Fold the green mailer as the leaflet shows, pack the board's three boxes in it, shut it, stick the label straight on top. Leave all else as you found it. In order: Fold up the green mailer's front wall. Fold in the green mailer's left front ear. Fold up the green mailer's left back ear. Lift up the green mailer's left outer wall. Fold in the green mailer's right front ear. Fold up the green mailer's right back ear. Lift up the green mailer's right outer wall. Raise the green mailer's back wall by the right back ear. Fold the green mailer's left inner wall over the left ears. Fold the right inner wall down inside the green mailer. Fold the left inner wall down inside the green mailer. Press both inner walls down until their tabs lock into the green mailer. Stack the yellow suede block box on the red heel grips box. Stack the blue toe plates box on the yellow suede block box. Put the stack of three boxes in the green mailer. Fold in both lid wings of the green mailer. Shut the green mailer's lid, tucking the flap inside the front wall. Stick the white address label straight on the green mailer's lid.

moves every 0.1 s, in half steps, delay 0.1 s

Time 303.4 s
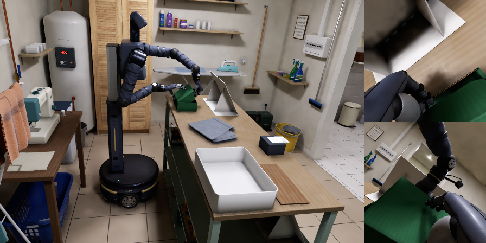C523 R511664779574566513565425511096t515487623i521604625m504606625r487607621l472604602e409664708 L543669784455589492413454484000t513452620i523451625m503449625r487449622l473447610e495595846

R504502499498502510500e512504502 L498490498500502500500t499508502i500497501m500499500r500499500l499498500
R505506495496502526500t500506502e530508505 L497472495t499513503i501493502m499494501r500494500l500495500
R507506497494502534500e543512507 L499476496500502500500t499518503i500488502m500491501r500492499l499491500
R510510500494500534500e551514508 L504496499t499517503i500486501m501489500r501492499l500494499
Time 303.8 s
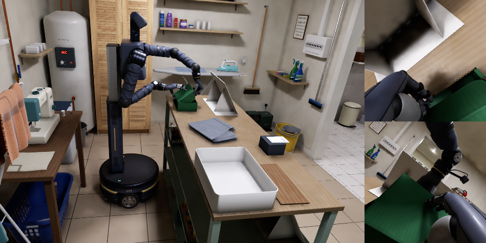C523 R512664778566575511574433512096t516491624i521604625m504609624r487607621l472604602e412665709 L542665783455589492413454485000t513456620i524445627m502446626r487446622l473444610e495593847

R512516500493500533500t500497499m499495501e557512511 L508508499t500519504i499490500r500492500l500492500
R512520502493500533500t500496499m500491503e559510512 L510510500t501518504i499497499
R514524502494500534500m500489504e561508512 L511508498t502518504i499501499l500496500
R514528500494500536500i500501500m500487505e563508512 L511504498t502518504i499502499
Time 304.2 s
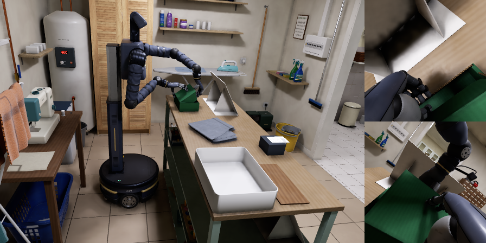C523 R513664779551585509584448513096t515489623i521606624m504614622r487607621l472604602e423667710 L544668784454589493413454485013t514463622i523434627m504437626r487436621l472435610e495594846

R510524500495498530500t500499500m500487504e555506509 L509502497t502515503
R504518501495498519500m500487503e540502505 L503502496t502513502
R500516500496500513500m500487503e524500502 L499498496
Rm500491502
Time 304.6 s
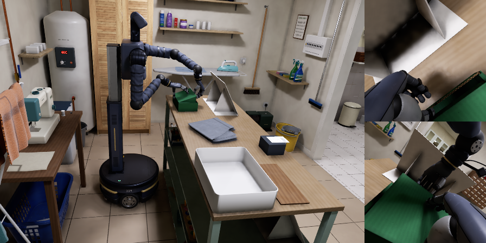C523 R514667779540592506590460515096t515488623i521606624m504604626r487607621l472604602e433669711 L546669784454588493413453485019t516471625i522436626m504436626r487436621l472434609e496595844

Li499501500
Ri500499500m500497501 Lt500509502
Rm500498501
Rt499502501m500499501
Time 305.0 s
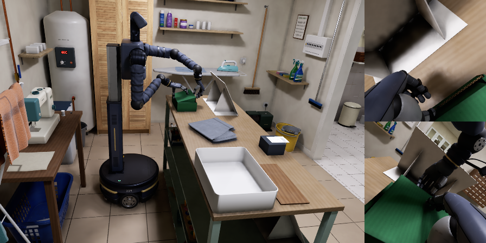C523 R514667779538592506591462515096t515486623i521605624m504601626r487607621l472604602e434669711 L546669784454589493413454485019t517471625i521437626m504436626r487436621l472434609e496595844

Rm500500501 Lt499508501
Rm500501500
R499508496499496508500t500503501m500502500e514500490 L504498499t498508501
R498510489498490514500m501502500e533500473 L514496502t498509501
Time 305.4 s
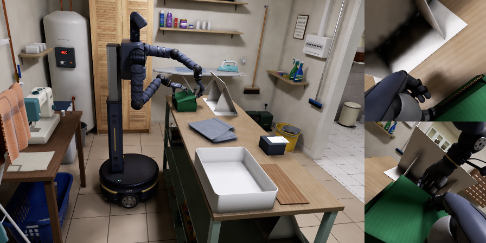C523 R513667779537593506591462515096t515487623i521605624m504603626r487607621l472604602e434669711 L546669784455589493413454485018t517470625i521437626m504436626r487436621l472434609e496595844

R500512490497490518500t500501500m501502500e549500476 L520490503t498508500
R503512494496496522500t500499499e556498491 L524480504
R504510499496500526500e558494503 L521468506t500496499
R506510501494500525500t500498500m499499500e558492507 L512456504t500493499
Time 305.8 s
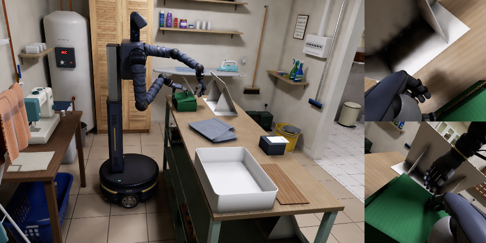C523 R513669777525597506594474520096t515489623i521605624m505607625r487607621l472604602e443668707 L550665784454589493413454485026t515478625i521437626m504436626r487436621l472434609e496594843

R506510501494500523500m498498500e547492512 L495444517t500493499
R504510501494500521500 L477434543
R504508501497500520500 L460438572500496500500t500498500
R506506503497500516500 L444454594
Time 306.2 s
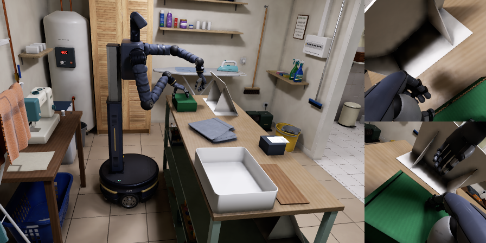C523 R514671777509600502597491521096t515487623i521605624m504607625r487607621l472604602e452667709 L548653791455589493412454485019t515471624i521437626m504436626r487436621l472434609e495588848

R510506504498500512500m499498501 L436466603500494502500t500499500e441474602
R513506504 L434470605499490504500e431474598
R520508503 L434470603499486504500
R524510502 L434470603500482502500
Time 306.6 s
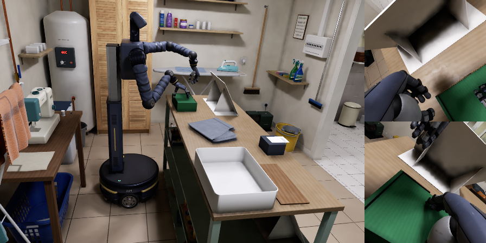C523 R515671778504600501598496521096t515487623i521605624m503602625r487607621l472604602e455666712 L534645813455589489414454479018t515470624i521437626m504436626r487436621l472434609e482582870

R522510504m501504500 L433468602500476502500
R516510503m501504500 L431466602500470502500
R508502501t500502501m501504501 L429466602500466502500e396490564
R502492500 L429466600500466502500e392490555
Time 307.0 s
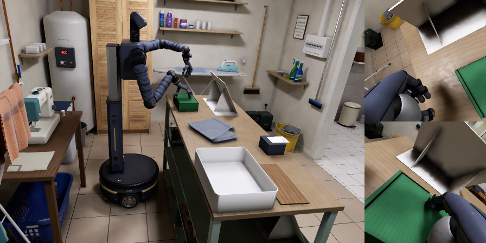C523 R519671778504600501598496521096t515486622i521605624m504605625r487607621l472604602e457666714 L519638834458589480419454463018t515470624i521437626m504436626r487436621l472434609e462580888

R498474500 L427466599500464502500e387494546
R496456499m500500499 L425466599502464502500
R494462499m500499499 L423466599502464502500
R496482499 L425466599500464502500
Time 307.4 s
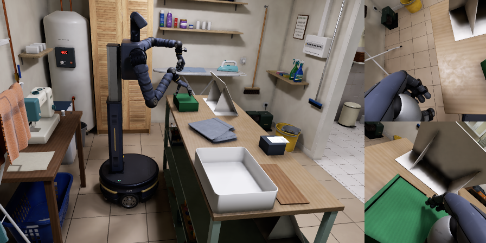C523 R518665778503600501598497521096t515488623i521605624m504607626r487607621l472604602e460665716 L503630855464588470432453443018t515470624i521437626m504436626r487436621l472434609e437579898

Rt500499500m500499500 L427466597500464502500
L430466594502466502500
L441472577502472502500
L458480556500478500500
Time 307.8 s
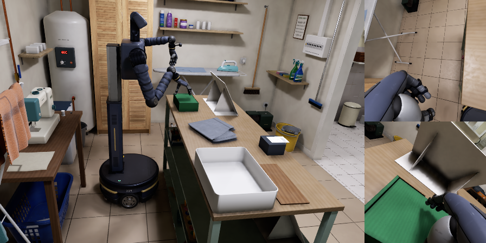C523 R518664778502600501598497521096t515487623i521605624m504607625r487607621l472604602e460664717 L487623875473588462449453428018t515470624i521437626m504436626r487436621l472434609e414583901

R500500498 L476488533500488500500
hold
hold
hold
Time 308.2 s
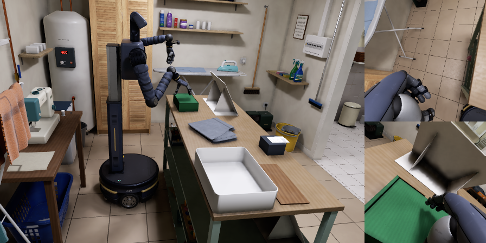C523 R518664778502600501598497521096t515488623i521605624m504606625r487607621l472604602e460664717 L483621881476588459455453424018t515470624i521437626m504436626r487436621l472434609e407585900

hold
hold
R498498502
hold
hold
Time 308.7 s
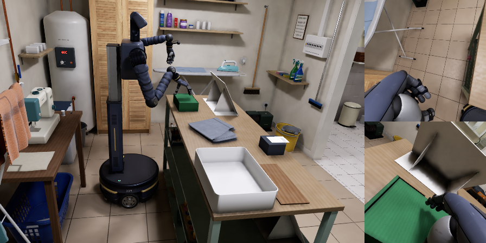C523 R518664778502600501598497521096t515488623i521605624m504606625r487607621l472604602e460664717 L483621881476588460455453424018t515470624i521437626m504436626r487436621l472434609e407585900

R500496500t500503501i500499501m500499500r500499500
R500478500t500507502i500490502m500495500r500495500l500497502e527490498 Lt500508500i500491500m500492500r500492500l500492500
R503456494t500506501i500491501r500495500e549484496 Lt500513500i500486500m500487500r500487500l500487500
R512442463498502498500t500506500m500495500r500495500e547484485 Lt500512500
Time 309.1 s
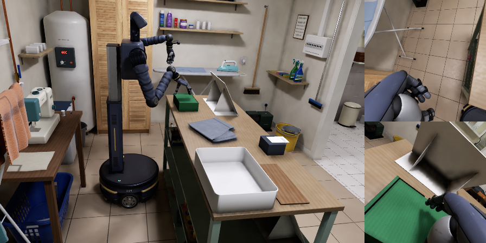C523 R518661778503600501598497521096t515491624i521602625m504605625r487605621l472604602e462664717 L483621881476588460455453424022t515471625i521435626m504435626r487434622l472432609e407585900

R522438429501502496500t500504500i500497500m500495500r500495500l500497502e535488469 Lr500494500l500494500
R529450399501502492500t500505500i500495500m500495500r500495500l500496502e527492435
R534466382502504490500t500505500i500495500m500495500r500495500e535482384
R535474374502504490500t500505500i500496500m500495500r500495500e528474365
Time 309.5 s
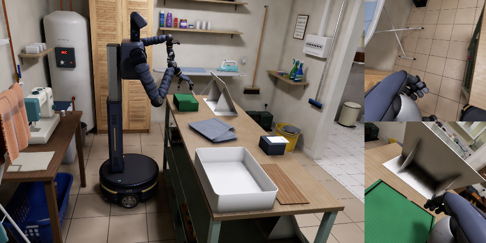C523 R522650765506600501598494520083t515498624i521594626m504598625r488598621l472599605e471661710 L483621881476588460455453424045t515483625i521423626m504424626r487423622l472421609e407585900

R537474374501504492500t500505500i500495500m500495500r500495500l501498501e503478383
R534476382501502492500t500505500i500495500m500495500r500495500e481484404
R532476392502502490500t500505500i500495500m500495500r500495500l500498501
R524482415501502492500t500504500i500495500m500495500r500495500l500496502
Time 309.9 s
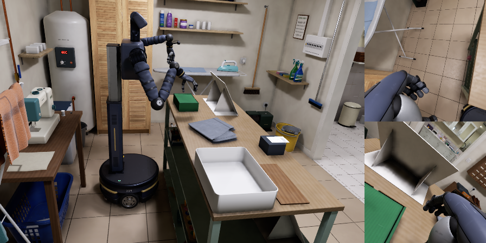C523 R530644738513599503598487517070t515504624i521587625m504592625r488591621l472597606e472656684 L483621881476588460455453424045t515483625i521423626m504424626r487423622l472421609e407585900

R516488440501502496500t500504500i500495500m500495500r500495500
R509494469500502498500t500504500i500495500m500495500r500495500l500496502
Rt500504500i500495500m500495500r500495500l500496501
Rt500504500i500495500m500495500r500495500l500495501
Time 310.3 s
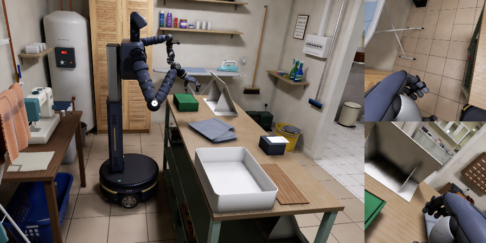C523 R534641725517599503597483516059t515509624i521581625m504585625r488585621l472593608e468654674 L483621881476588460455453424045t515483625i521423626m504424626r487423622l472421609e407585900

Rt500504500i500495500m500495500r500495500l500496500 L500500500
Rt500504500i500495500m500495500r500495500l500499499
Rt500504500i500495500m500495500r500495500l499502499
Rt500504500i500495500m500495500r500495500l499503498
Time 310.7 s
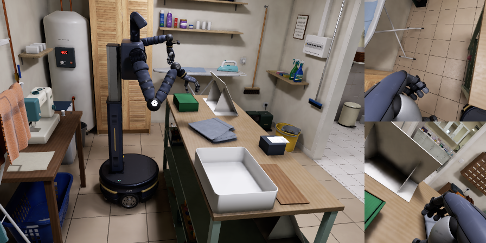C523 R534641725517598503597483516047t515514624i521575625m504579625r488578621l473583611e468654674 L483621881476588460455453424045t515483625i521423626m504424626r487423622l472421609e407585900

Rt500504500i500495500m500495500r500495500l499503498
Rt500504500i500495500m500495500r500495500l499503498
Rt500504500i500495500m500495500r500495500l499508498
Rt500504500i500495500m500495500r500495500
